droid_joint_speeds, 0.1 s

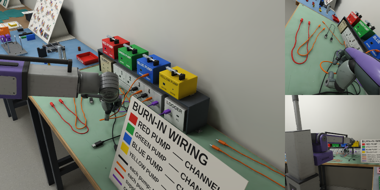R joints -3 78 127 37 -75 -85, 638 142 877, -6 -1 -100, 18 98 -2, 9, tips 18 28 104, 18 67 105, 7 36 86, -8 32 78, -18 32 70. Torso joints 704. Base. Camera 596 -807 1530, 16 84 -51, 98 -20 -1

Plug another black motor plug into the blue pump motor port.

[0.00, -0.02, 0.079, -0.12, -0.47, -0.51, 0.91, 0.000, 0.000, 0.000, 0.000, 0.000, 0.000, 0.000, 0.000, 0.000, 0.000, 0.000, 0.000, 0.000, 0.000, 0.000, 0.000, 0.000, 0.000, 0.00]
